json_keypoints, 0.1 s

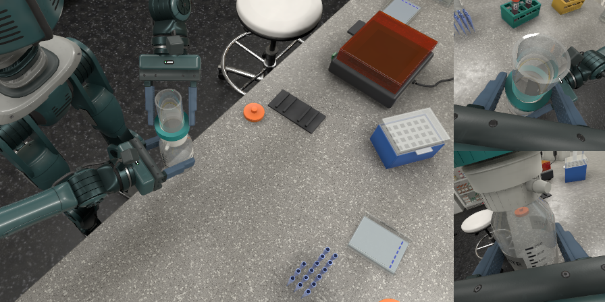R 448 -1 996, 40 88 -24, 91 -42 -1, 68. L 444 -3 1115, 39 -66 -64, -87 -50 -2, 67. Base. Camera 746 -326 1743, -24 44 -87, 86 51 2
{"right": {"points": [400.1, -107.0, 1025.3, 408.0, 17.3, 996.6, 488.4, -19.4, 995.8]}, "left": {"points": [397.0, 75.7, 1191.7, 406.5, -25.1, 1114.1, 481.7, 18.4, 1115.4]}, "base": [0.0, 0.0, 0.000]}

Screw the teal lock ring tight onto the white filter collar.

{"right": {"points": [399.9, -106.8, 1026.8, 412.3, 15.6, 998.4, 483.8, -17.1, 997.4]}, "left": {"points": [396.1, 75.8, 1191.9, 398.2, -29.1, 1113.9, 488.1, 22.8, 1115.6]}}
